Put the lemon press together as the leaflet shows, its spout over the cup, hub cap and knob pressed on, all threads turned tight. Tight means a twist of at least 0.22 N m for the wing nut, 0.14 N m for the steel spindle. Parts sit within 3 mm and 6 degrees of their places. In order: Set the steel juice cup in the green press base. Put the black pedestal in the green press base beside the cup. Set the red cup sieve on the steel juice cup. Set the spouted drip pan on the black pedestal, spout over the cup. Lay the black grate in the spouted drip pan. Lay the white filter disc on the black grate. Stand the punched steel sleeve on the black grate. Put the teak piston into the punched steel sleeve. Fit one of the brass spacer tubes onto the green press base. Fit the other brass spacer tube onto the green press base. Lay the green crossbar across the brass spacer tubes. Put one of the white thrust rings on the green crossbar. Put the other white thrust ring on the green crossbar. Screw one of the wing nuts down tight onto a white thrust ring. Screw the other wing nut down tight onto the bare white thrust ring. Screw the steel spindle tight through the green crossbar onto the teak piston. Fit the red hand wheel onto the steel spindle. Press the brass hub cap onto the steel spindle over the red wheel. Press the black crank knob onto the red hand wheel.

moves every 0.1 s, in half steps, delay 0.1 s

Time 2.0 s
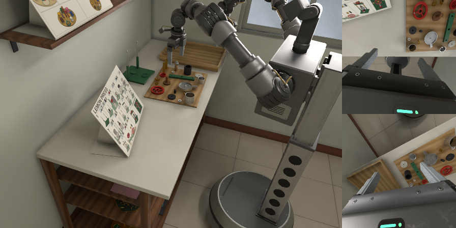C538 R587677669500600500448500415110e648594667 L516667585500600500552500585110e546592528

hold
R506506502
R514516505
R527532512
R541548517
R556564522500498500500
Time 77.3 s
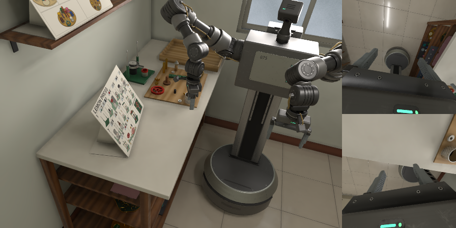C538 R537711552500600500495500600075e511604595 L617679451500600500408500540110e669605489

B451503437
B459502448
B467502459
L501504492 B477501472
R500500494 B489501486
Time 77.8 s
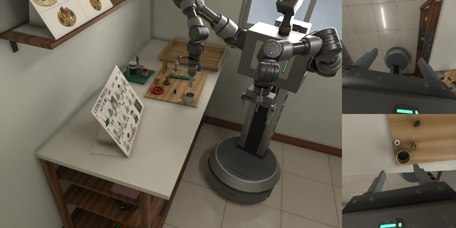C538 R542710601500600499517501599075e526604648 L598679485500600500419500559110e657605510

R499502490 L501504490
hold
hold
hold
R502498506 L502496506
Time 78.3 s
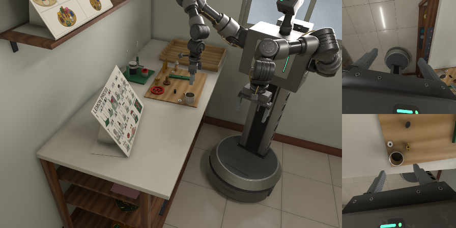C538 R543711604500600500519500598075e528604653 L596680488500600500421500561110e656605512

hold
hold
hold
hold
hold
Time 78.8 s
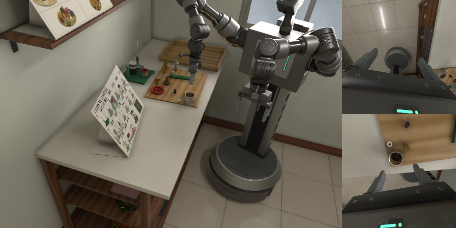C538 R543711605500600500519500598075e528604653 L596679488500600500421500561110e656604512

B500500500
R500506500 L500506500
R500520500e500520500 L500520500e500518500
R500536500e500536500 L500538500e500536500
R500550500e500548498 L500550500e500548498
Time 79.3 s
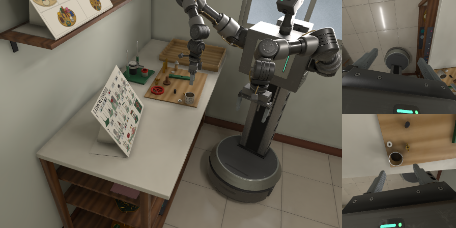C538 R543713605500600500519500598075e528608653 L596682488500600500421500561110e656608512

R500550500e498548496 L500550500e502548496
R500546500e498546498 L502546500e502544498
R502532500e504538506 L502532500e500538504
R502514500e504520506 L500514500e498522506
hold
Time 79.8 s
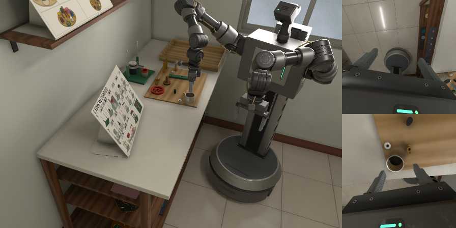C538 R543724605500600500519500598075e528617652 L596693488500600500421500561110e656617512

hold
hold
hold
R498504498
R495518492
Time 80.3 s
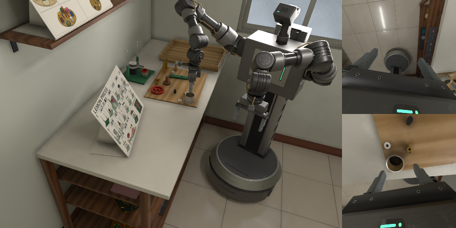C538 R543724605500600500519500598075e528617653 L596693488500600500421500561110e656618512

R493534484
R493548484
R495552490
R498548496
R500540500
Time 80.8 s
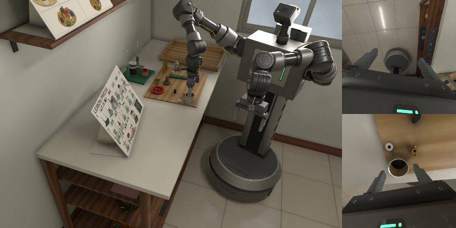C538 R542733602500600500519500598075e525623646 L596693488500600500421500561110e656618512

R500528500
R500516500
hold
hold
hold
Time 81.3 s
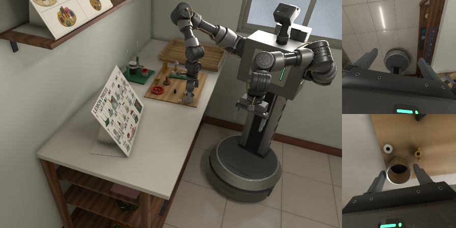C538 R542739602500600500519500598075e522627643 L596693488500600500421500561110e656618512

R502500500500500500460
R500500500500500500460
R500500500500500500460
hold
R500500500500500500460
R500500500500500500490
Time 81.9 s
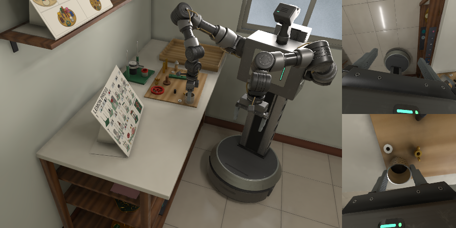C538 R542739602500600500519500598058e522627643 L596693488500600500421500561110e656618512

R500492500500500500490
R498480502500500500490
R493466509500502500500
R483456517500504500500
R466448529500508500500
R451446540500512500500
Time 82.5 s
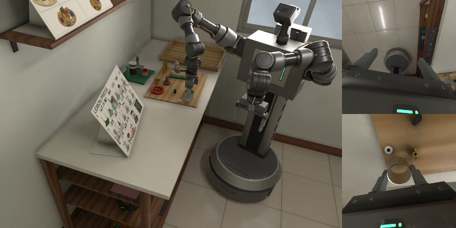C538 R539732605500600499521500598058e525622653 L596693488500600500421500561110e656618512

R435452551502516500500
R424462562502518502500
R417470566502520502500
R415472568500520502500e510526585
R413470570500522500500
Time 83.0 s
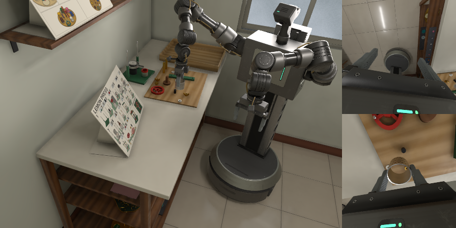C538 R524722617500600500534500594058e527623672 L596693488500600500421500561110e656618512

R413470572502522500500
R413472570502520502500
R415472568502520502500e518488523
R415472568502520502500e517480511
R413468570502520502500
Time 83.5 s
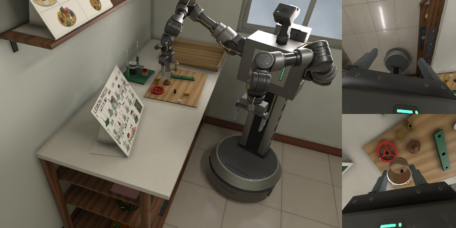C538 R502715635501600499550500586058e531627686 L596693488500600500421500561110e656618512

R413470570502520502500
R411470571502522502500
R413472568502522502500
R413470568502520502500
R413470568502520502500
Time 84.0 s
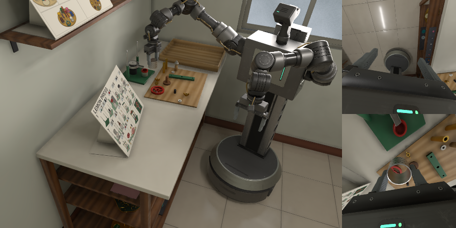C538 R480708652501600499565500576058e531624685 L596693488500600500421500561110e656618512

R411470571500522502500
R415474568500520502500
R417482568502520502500
R422490560502518502500
R431500551502514502500
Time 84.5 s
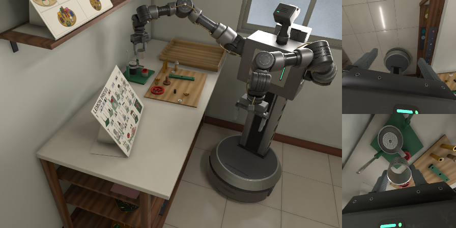C538 R459702670501600499578500563058e524628669 L596693488500600500421500561110e656618512

R449510538502510502500
R466518529502508502500
R481518517500506500500
R493516509
R498510502e501498508
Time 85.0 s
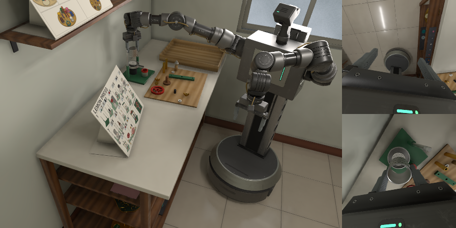C538 R447704679501600500583499555058e516644660 L596693488500600500421500561110e656618512

Re502492506
R502500500500500502500
hold
hold
hold
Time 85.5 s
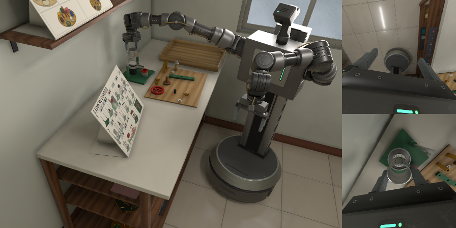C538 R447706679500600500583500555058e517643661 L596693488500600500421500561110e656618512

hold
hold
R500522500
R500546500
R500558500
R500550500
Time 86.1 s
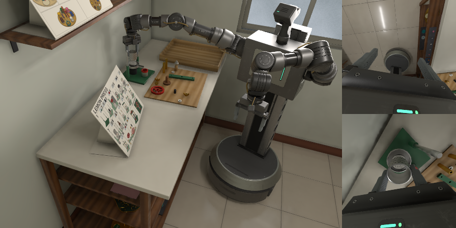C538 R447712679500600500583500555058e516644662 L596693488500600500421500561110e656618512

R502536500
R502520498
R502516498500500500500
R502520500
R500520500
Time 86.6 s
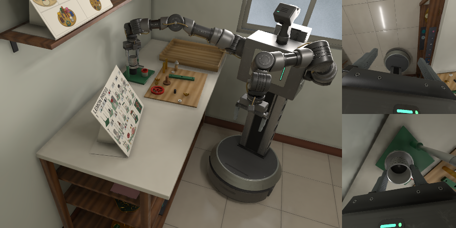C538 R447720679500600500583500555058e516647665 L596693488500600500421500561110e656618512

R500516502
hold
hold
R500498498
hold
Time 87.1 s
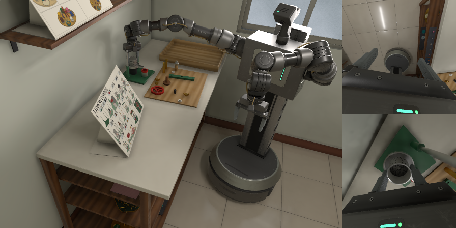C538 R447723679500600500583500555058e515648665 L596693488500600500421500561110e656618512

hold
R500498500500500500510
R502498500500500500509
hold
hold
R500500500
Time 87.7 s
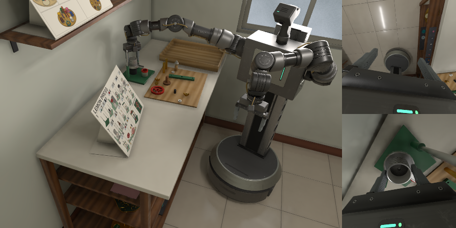C538 R447722679500600500583500555067e515648665 L596693488500600500421500561110e656618512

hold
R500492500
R500478500
R502458500
R506440498
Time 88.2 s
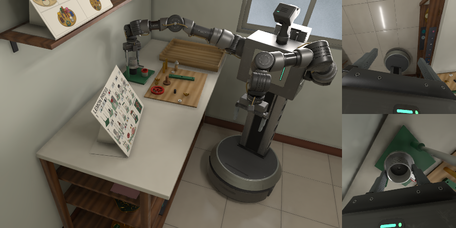C538 R447721679500600500583500555067e516648665 L596693488500600500421500561110e656618512

R516428493
R527426488
R545438481
R560460474
R578488466500500498469
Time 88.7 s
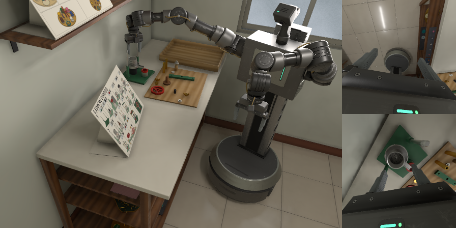C538 R452705677500600500583500555067e520635665 L596693488500600500421500561110e656618512

R589512461e551454593
R597528457e549474599
R597536455e544486583
R597540453e535498570
R599542453
